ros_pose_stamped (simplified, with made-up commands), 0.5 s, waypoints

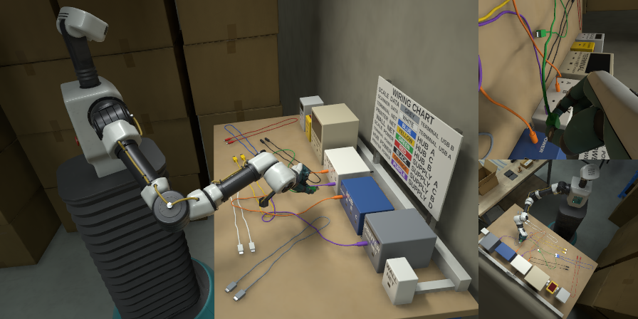R 536 -463 950, 69 -21 -69, 30 96 0, 4, tips 15 33 124, 16 59 125, 7 45 63, -10 43 56, -22 42 51. Base. Camera -40 -1169 1658, 36 77 -53, 87 -48 -10
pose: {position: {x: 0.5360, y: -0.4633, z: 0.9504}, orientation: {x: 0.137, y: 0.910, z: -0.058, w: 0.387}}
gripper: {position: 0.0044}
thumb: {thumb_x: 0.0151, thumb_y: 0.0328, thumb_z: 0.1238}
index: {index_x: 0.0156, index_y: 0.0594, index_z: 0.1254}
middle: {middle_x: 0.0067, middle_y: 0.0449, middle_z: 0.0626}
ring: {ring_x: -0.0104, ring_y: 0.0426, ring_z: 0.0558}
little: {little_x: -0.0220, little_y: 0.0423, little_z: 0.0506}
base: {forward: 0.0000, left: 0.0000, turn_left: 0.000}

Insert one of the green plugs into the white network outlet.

pose: {position: {x: 0.5358, y: -0.4636, z: 0.9500}, orientation: {x: 0.137, y: 0.910, z: -0.058, w: 0.387}}
gripper: {position: 0.0000}
thumb: {thumb_x: 0.0163, thumb_y: 0.0454, thumb_z: 0.1199}
index: {index_x: 0.0177, index_y: 0.0458, index_z: 0.1204}
ring: {ring_x: -0.0106, ring_y: 0.0429, ring_z: 0.0557}
little: {little_x: -0.0216, little_y: 0.0423, little_z: 0.0505}
base: {forward: -0.0134, left: -0.1053, turn_left: -0.053}
